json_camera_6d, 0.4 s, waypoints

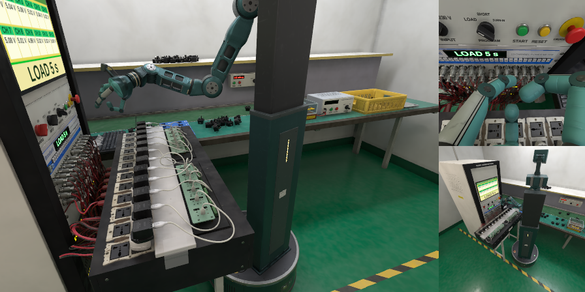R -477 -162 922, -80 60 5, 3 -4 100, 10, tips 0 0 153, 17 10 113, -17 10 113. Base. Camera 540, -2 -91 -41
{"arm": {"position": [-0.477, -0.162, 0.922], "rotation": [-0.606, -0.796, -0.017, 0.030, -0.044, 0.999], "gripper": 0.010, "thumb": [0.000, 0.000, 0.153], "index": [0.017, 0.010, 0.113], "middle": [-0.017, 0.010, 0.113]}, "base": [0.000, 0.000, 0.000]}

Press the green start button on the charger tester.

{"arm": {"position": [-0.408, -0.161, 0.925], "rotation": [-0.701, -0.714, -0.001, 0.070, -0.070, 0.995], "gripper": 0.010, "thumb": [0.000, -0.001, 0.153], "index": [0.017, 0.010, 0.113], "middle": [-0.017, 0.010, 0.113]}, "base": [0.000, 0.000, 0.000]}
